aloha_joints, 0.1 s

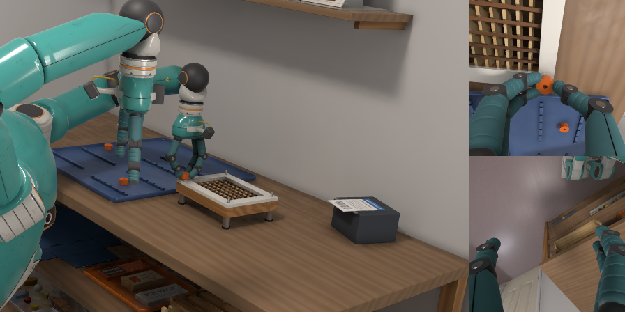R joints 67 143 2 108 -31 109 122, 292 -329 269, 0 0 -100, 0 100 0, 126, tips 0 -75 146, 12 74 147, -12 74 147. L joints 117 81 -58 110 -73 105 -90, 478 240 84, 0 0 -100, -87 -50 0, 15, tips 0 16 144, 12 -15 146, -12 -17 146. Torso joints 306. Base. Camera 177 -1576 637, 22 94 -26, 97 -20 11
[2.045, 1.405, -1.007, 1.913, -1.277, 1.837, -1.572, 0.12, 0.000, 0.016, 0.144, 0.012, -0.015, 0.146, -0.012, -0.017, 0.146, 1.172, 2.489, 0.035, 1.884, -0.550, 1.894, 2.126, 1.00, 0.000, -0.075, 0.146, 0.012, 0.074, 0.147, -0.012, 0.074, 0.147, 0.306, 0.000, 0.000, 0.000]

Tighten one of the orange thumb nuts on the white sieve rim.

[2.036, 1.406, -0.993, 1.915, -1.280, 1.844, -2.034, 0.00, 0.000, -0.013, 0.128, 0.012, 0.010, 0.134, -0.012, 0.007, 0.135, 1.171, 2.490, 0.036, 1.882, -0.549, 1.895, 2.125, 1.00, 0.000, -0.075, 0.146, 0.012, 0.074, 0.147, -0.012, 0.074, 0.147, 0.306, 0.000, 0.000, 0.000]
